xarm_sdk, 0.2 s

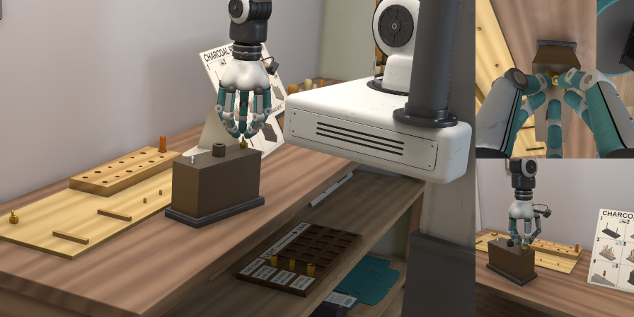R 459 -59 162, 0 0 -100, -62 78 -1, 24, tips 0 -20 147, 19 -6 147, 12 16 146, -12 16 147, -19 -6 147. Base. Camera -531 1188 580, 60 -75 -29, -77 -64 6
arm.set_servo_cartesian([459.3, -59.3, 161.7, -179.6, 0.0, -141.4])
arm.set_gripper_position(128)
arm.move_thumb(0.0, -19.9, 146.9)
arm.move_index(19.0, -6.5, 147.0)
arm.move_middle(11.8, 16.1, 146.4)
arm.move_ring(-11.8, 15.9, 147.1)
arm.move_little(-19.3, -5.9, 146.9)
base.move(0.0, 0.0, 0.0)

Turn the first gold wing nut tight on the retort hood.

arm.set_servo_cartesian([458.2, -58.2, 161.8, -179.7, -0.1, -119.9])
arm.set_gripper_position(125)
arm.move_index(18.9, -6.5, 147.0)
arm.move_middle(11.9, 16.6, 146.4)
arm.move_ring(-12.3, 15.4, 146.4)
arm.move_little(-19.2, -5.8, 146.9)
base.move(0.0, -0.1, 0.0)
